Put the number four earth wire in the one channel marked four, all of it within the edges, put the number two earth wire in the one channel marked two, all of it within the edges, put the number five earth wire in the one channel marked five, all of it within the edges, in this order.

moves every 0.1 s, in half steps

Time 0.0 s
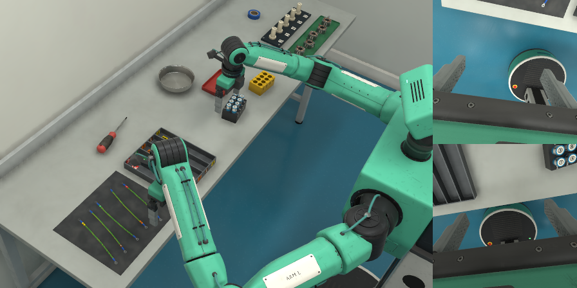C546 R534792573500600499554500584110e615774602 L490778449500600500553500585110e528762374

R503498501 L503498501500500500460
R509498509e506492508 L491508505500502500460e497496506
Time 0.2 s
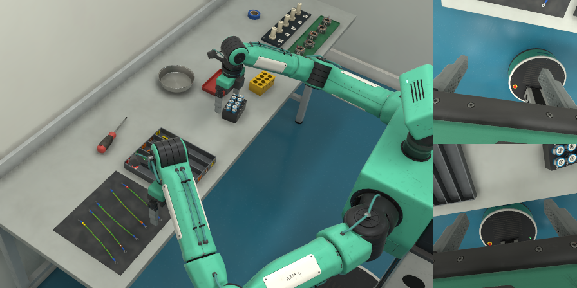C546 R534792574500600499553500585110e614774602 L489779449500600500553500585093e528762374

R517498523e520482521 L473524510500506500460e492486506
R525498539e534472534 L453540514500508500460e491484514
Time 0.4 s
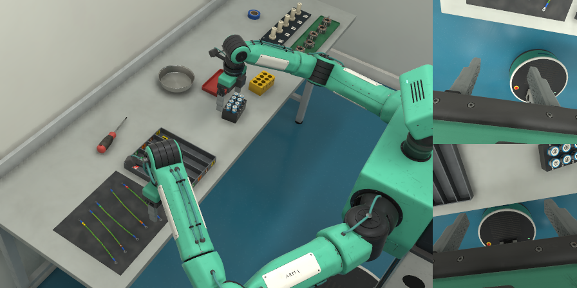C546 R536792577500600500553500584110e617772604 L485782451501600500556500583058e528760374

R532498547e542462541 L435554519501510502460e487500527
R534498550e546462539 L424562520501512502477e480516538
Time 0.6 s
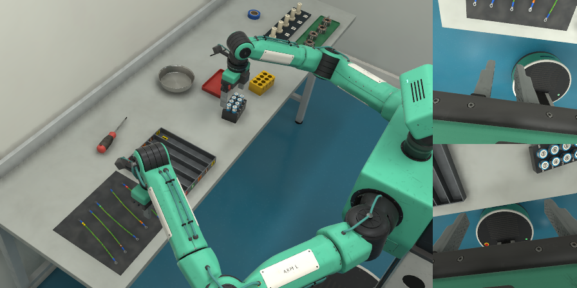C546 R539792582500600500554500584110e622768609 L477789453500600500559500581024e526760377

R533498548e543468534 L420568520501512502500e476522549
R529498541e536476526 L420570520501512502500e475520554
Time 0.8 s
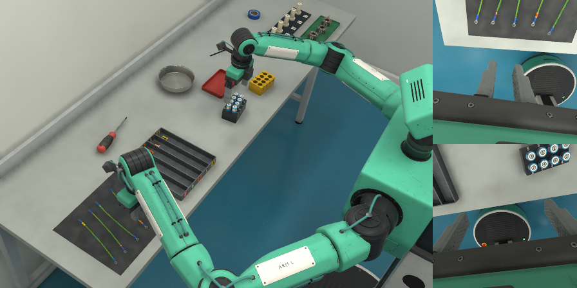C546 R542792587500600500554500584110e627764613 L468797455501600500563499578024e524762381

R523496531e526480518 L420568520499514503500
R516498517 L420568520499514503500
